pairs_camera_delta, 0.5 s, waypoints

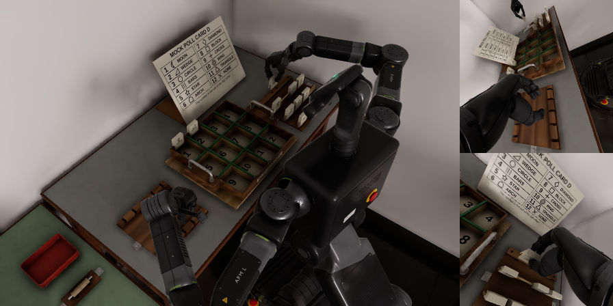R 177 -309 1535, -1 63 77, -80 -47 38, 10, tips 15 30 124, 24 55 126, 6 56 125, -10 42 56, -22 42 51. L -129 183 1126, -1 64 77, -28 74 -61, 30, tips 15 -25 124, 24 -70 125, 7 -69 125, -10 -41 66, -22 -39 60. Base. Camera 1150, 1 -64 -77

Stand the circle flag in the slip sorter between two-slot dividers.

R: position x=-183 y=+59 z=-54 rotation rx=+0.0 ry=-0.3 rz=+0.3 grip=-10 thumb thumb_x=+0 thumb_y=+11 thumb_z=-3 index index_x=-2 index_y=-7 index_z=-3 middle middle_x=+0 middle_y=-4 middle_z=-2 ring ring_x=+0 ring_y=+1 ring_z=+0 little little_x=+1 little_y=-1 little_z=+0 | L: position x=-1 y=+0 z=+0 rotation rx=+0.0 ry=+0.1 rz=-0.1 grip=+1 thumb thumb_x=+0 thumb_y=+1 thumb_z=+0 index index_x=+0 index_y=+0 index_z=+0 middle middle_x=+0 middle_y=+0 middle_z=+0 ring ring_x=+0 ring_y=+0 ring_z=-1 little little_x=+0 little_y=+0 little_z=+0 | base forward=+0 left=+0 turn_left=+0.0
